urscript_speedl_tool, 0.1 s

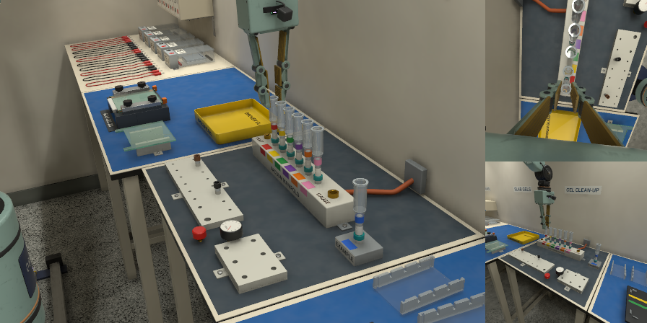R 43 419 1220, 2 100 1, -93 2 -36, 25. Base. Camera 600, -3 44 90, 100 7 0

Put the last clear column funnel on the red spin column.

speedl(in_tool([0.000, 0.000, 0.000, 0.00, 0.00, 0.00]), a=5)
rq_move(202)
set_base([0.000, 0.000, 0.00])
